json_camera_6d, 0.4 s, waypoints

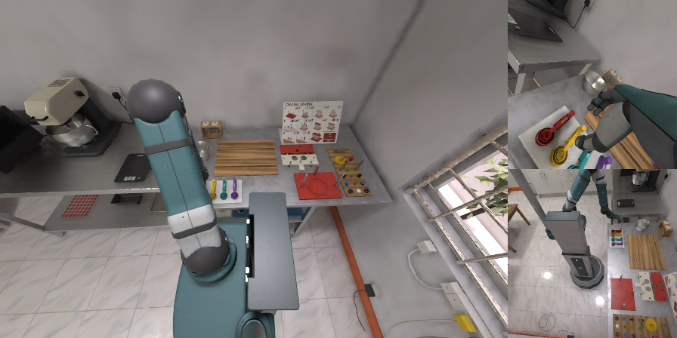R -272 54 884, -5 57 82, -28 -79 54, 52, tips 15 13 124, 24 80 125, 6 80 125. Base. Head -90 53. Camera 922, 0 -60 -80
{"arm": {"position": [-0.272, 0.054, 0.884], "rotation": [-0.959, 0.204, -0.199, -0.281, -0.794, 0.539], "gripper": 0.052, "thumb": [0.015, 0.013, 0.124], "index": [0.024, 0.080, 0.125], "middle": [0.006, 0.080, 0.125]}, "base": [0.000, 0.000, 0.000], "head": [-1.572, 0.925]}

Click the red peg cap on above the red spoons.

{"done": true}
